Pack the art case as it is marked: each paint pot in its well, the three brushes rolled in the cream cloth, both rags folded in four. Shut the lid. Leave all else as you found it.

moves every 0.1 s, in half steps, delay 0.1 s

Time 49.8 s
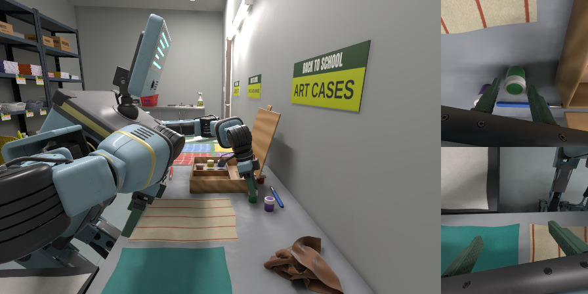C513 R443580379456589488474500597110e437536314 L533592446529596493524500597047e489541521

L500508500
hold
hold
L500500500500500500497
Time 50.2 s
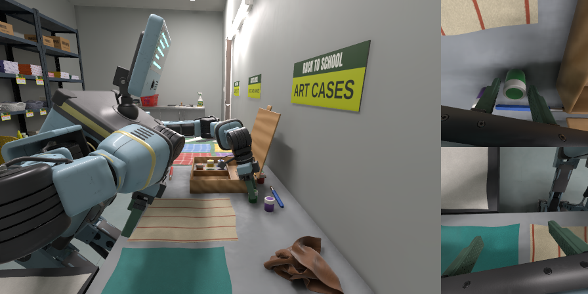C513 R443580379456589488474500597110e437536314 L533594446529595492524500597047e489542522

hold
L500500500500500500497
hold
L500500500500500500497
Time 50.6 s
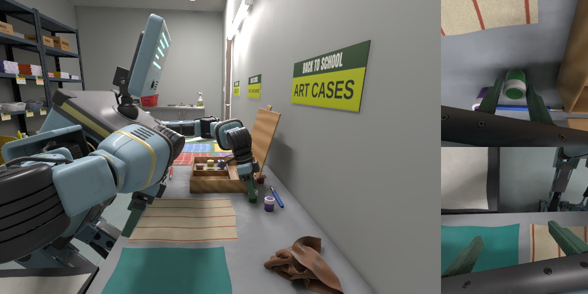C513 R443580379456589488474500597110e437536314 L533594446529595492524500597041e489542522

hold
L500500500500500500497
hold
L500500500500500500497
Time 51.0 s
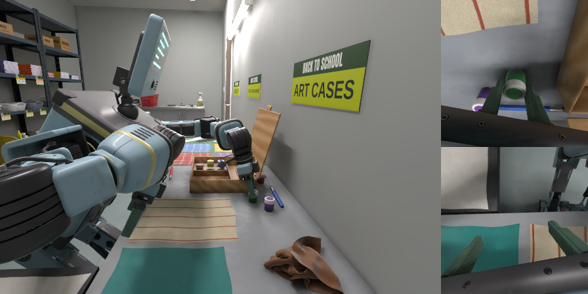C513 R443580379456589488474500597110e437536314 L533594446529595492524500597034e489542522

hold
L500500500500500500497
L500500500500500500497
L500500500500500500497
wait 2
L500484500e500484497
L500464500
L500438500
L499422501501500501500
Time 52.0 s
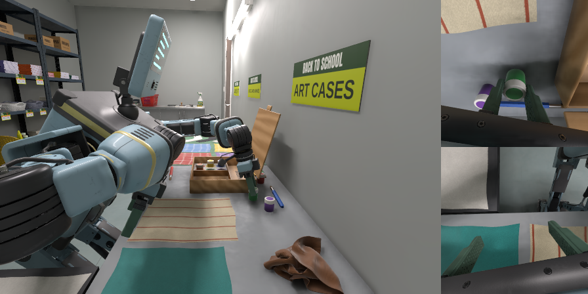C513 R443580379456589488474500597110e437536314 L533588446529595492524500597034e489538521

L493424513
L485442527501496499500
L474466550500494500500e489478551
L464486568500492500500e485484572
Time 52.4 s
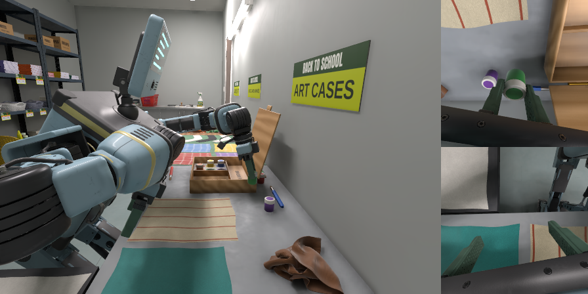C513 R443580379456589488474500597110e437536314 L532575449529596493523500597034e488532523

L457496578500490500500
L456498580501490501500
L457500578501492501500
L456500580500492500500
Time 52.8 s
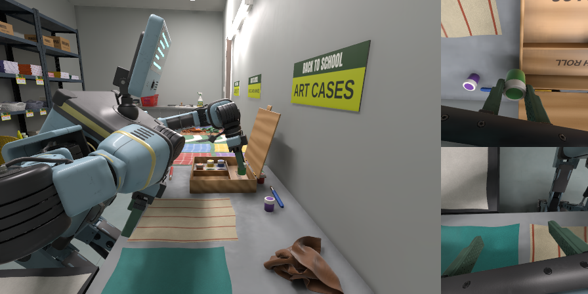C513 R443580379456589488474500597110e437536314 L523573465529595495516500599034e484531540

L456500580500490500500
L457500581501490501500e460498575
L457500581501490501500
L457498578500490500500
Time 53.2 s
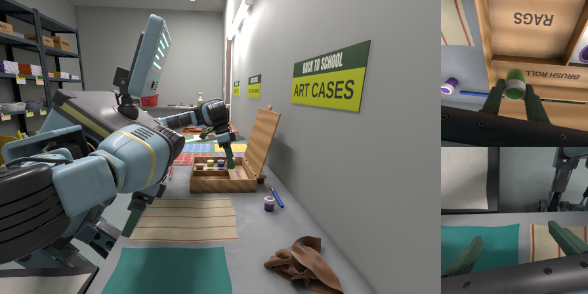C513 R443580379456589488474500597110e437536314 L513572482530595497510500600034e476531557

L457498578499490501500
L456500580500492503500
L456500580501492501500
L457500578501490501500
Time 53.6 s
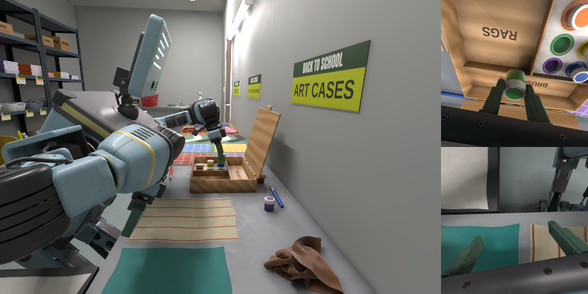C513 R443580379456589488474500597110e437536314 L503572500530596499503500600034e464534573

L460502573500490500500e431510556
L464512565500492500500e430510552
L474536547
L486556526501498501500
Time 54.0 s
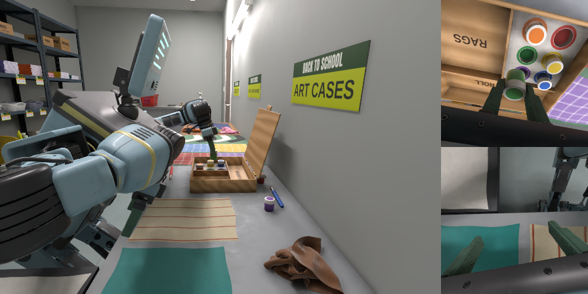C513 R443580379456589488474500597110e437536314 L494573516530595501496500600034e449536585

L496554510501498501500
L499540501
L500522500
L500506500
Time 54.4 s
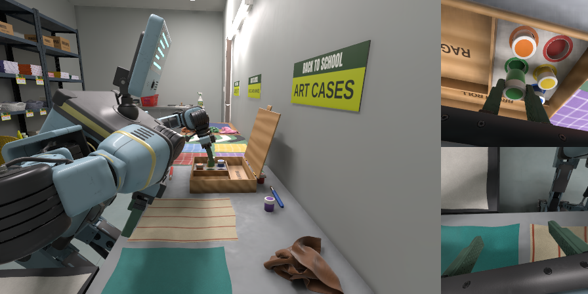C513 R443580379456589488474500597110e437536314 L492584520529596502495499600034e445541588

hold
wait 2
L500502500
L500506500
L500510500
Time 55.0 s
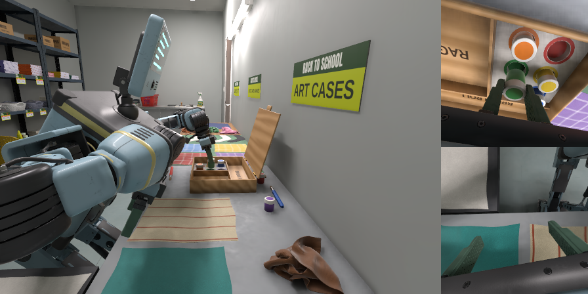C513 R443580379456589488474500597110e437536314 L492585520529596502495499600034e445541588

L500510500
L500510500
L499512499
L499512499
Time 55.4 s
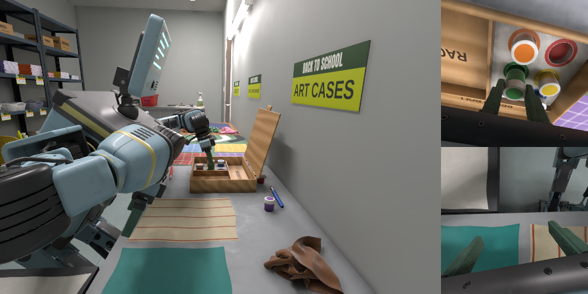C513 R443580379456589488474500597110e437536314 L492587520529596502494500600034e445542588

L500510500
L500508500
L500508500
L500508500
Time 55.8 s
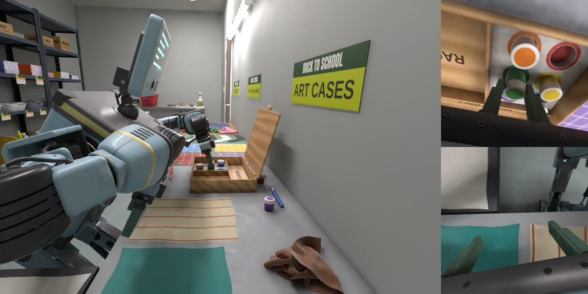C513 R443580379456589488474500597110e437536314 L492590519529596502494499600034e445543588

L500508500
L500508500
L500508500
L500508500
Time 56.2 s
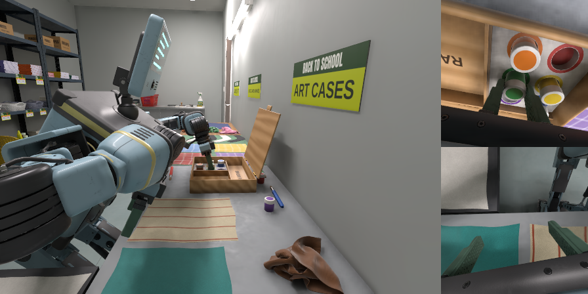C513 R443580379456589488474500597110e437536314 L492592519529596502494499600034e445544588

L500500500
hold
hold
hold
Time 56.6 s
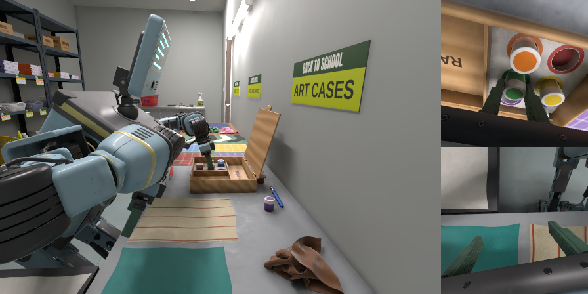C513 R443580379456589488474500597110e437536314 L492592519529596502494499600034e445544589

hold
hold
L500500500500500500513
hold
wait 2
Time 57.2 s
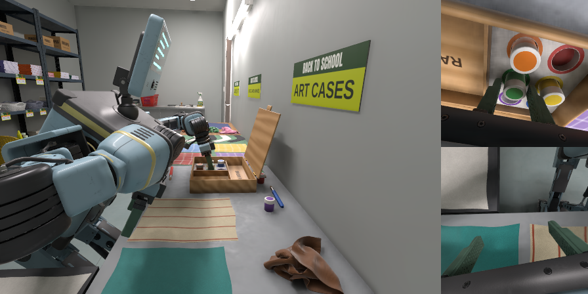C513 R443580379456589488474500597110e437536314 L492592519529596502494499600047e445544589

hold
hold
L500486500
L500470500
L501450499
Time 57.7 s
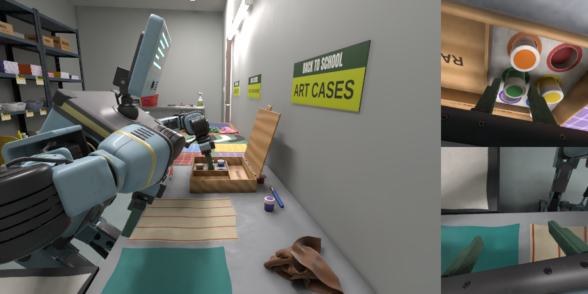C513 R443580379456589488474500597110e437536314 L492590519529596502494499600047e445544588

L503436494
L508442480500502500500
L519456463500506500500
L530476443500508500500
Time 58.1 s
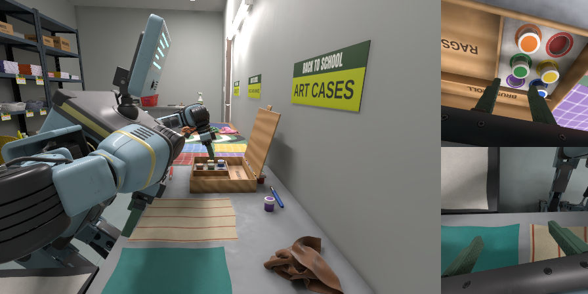C513 R443580379456589488474500597110e437536314 L493577516529596502496500600047e448540586

L536492429500510500500e567480445
L539500423500510500500
L540500422499510499500
L540500422499510499500
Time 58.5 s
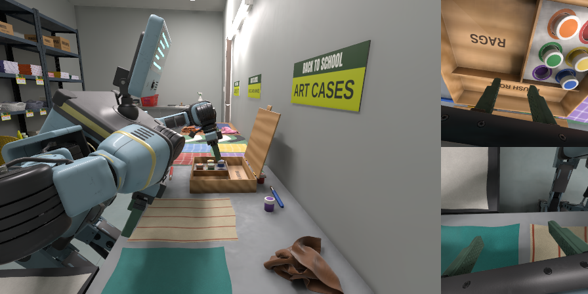C513 R443580379456589488474500597110e437536314 L501575501529596499503500600047e462536576

L540500422500510500500
L540500422500512500500e549488430
L540500422499512499500
L540498422499510499500
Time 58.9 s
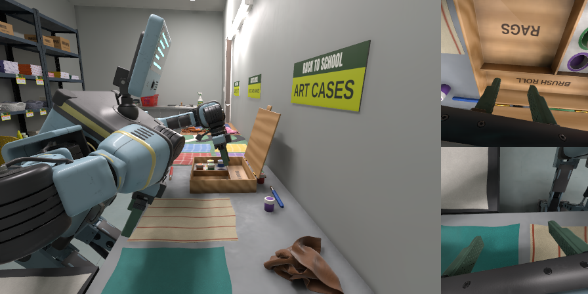C513 R443580379456589488474500597110e437536314 L510575483529596497511500599047e474534561

L540500422500510500500
L540500422499512499500
L540500422499512499500
L542502423499510499500e523494425
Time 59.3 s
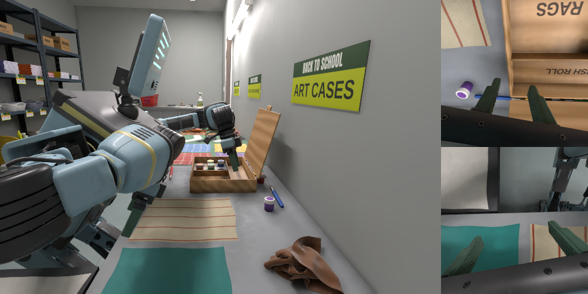C513 R443580379456589488474500597110e437536314 L519576466529596494520500598047e483534545

L543506425500510497500
L547512429501508499500
L550516432500508500500
L552518433499508499500
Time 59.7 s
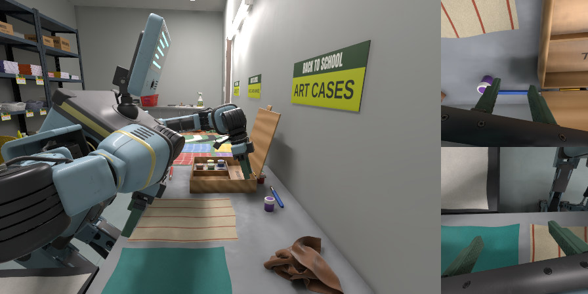C513 R443580379456589488474500597110e437536314 L530577450528596493526499596047e487534528

L552520433499508499500
L550520434499506499500
L546518441499506499500
L536512457
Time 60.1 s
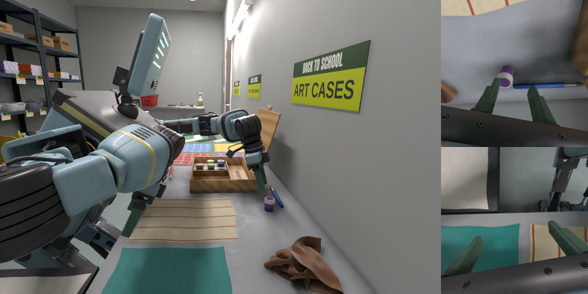C513 R443580379456589488474500597110e437536314 L541582435528596491531500595047e489537510

L524508473500504500500
L511504486
hold
hold
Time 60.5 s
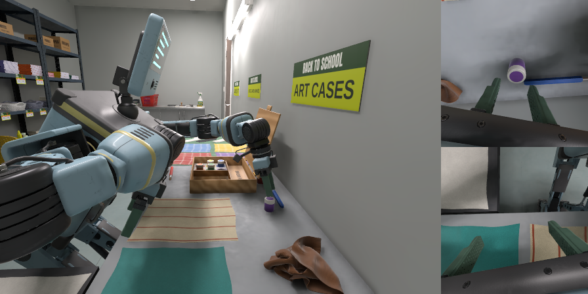C513 R443580379456589488474500597110e437536314 L545584430527596490534500594047e487539499

hold
L501506501
L501512501
L501522501
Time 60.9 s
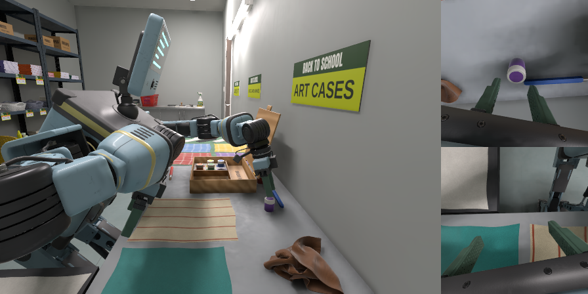C513 R443580379456589488474500597110e437536314 L545584430528596490534500594047e488539499

L501528501e501508504
L500532500499500499500
L500530500
L500526503
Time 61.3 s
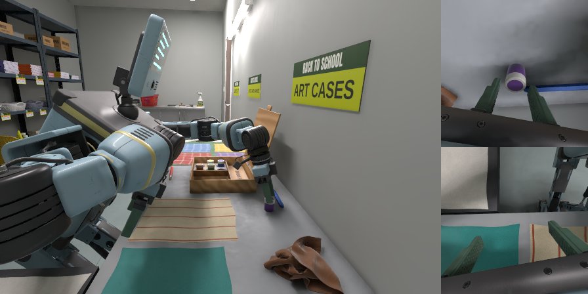C513 R443580379456589488474500597110e437536314 L545591430528595490534500594047e488541500

L501516501
L500508500
hold
hold
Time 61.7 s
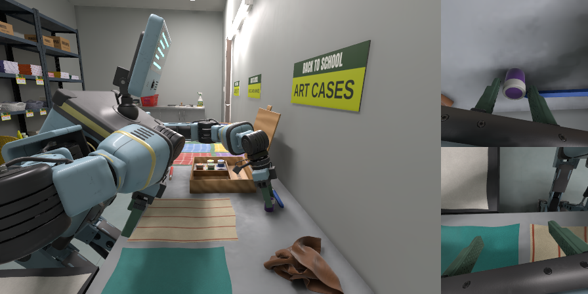C513 R443580379456589488474500597110e437536314 L545594430528595490534500594047e488544501

hold
L500500500500500500497
hold
L500500500500500500497
hold
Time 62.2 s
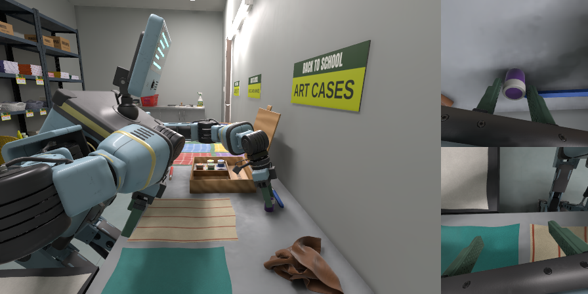C513 R443580379456589488474500597110e437536314 L545594430528595490534500594044e488544501

L500500500500500500497
hold
L500498500500500500497
hold
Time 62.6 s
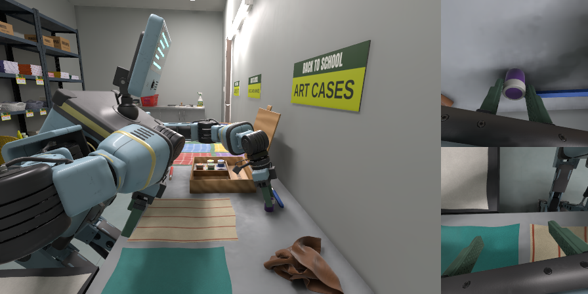C513 R443580379456589488474500597110e437536314 L545594430528595490534500594038e488544501

L500500500500500500497
hold
L500500500500500500497
L500500500500500500497
L500500500500500500497
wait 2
L500484500
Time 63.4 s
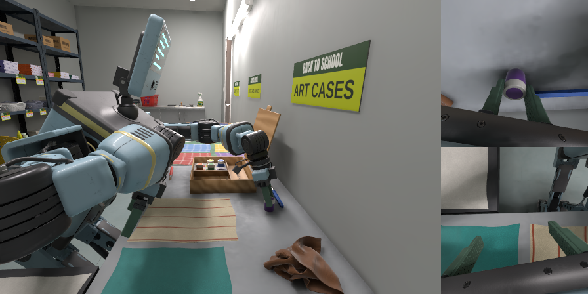C513 R443580379456589488474500597110e437536314 L545594430528595490534500594034e488544501

L500464500
L499440499
L497424500
L490424510501498501500e494454506
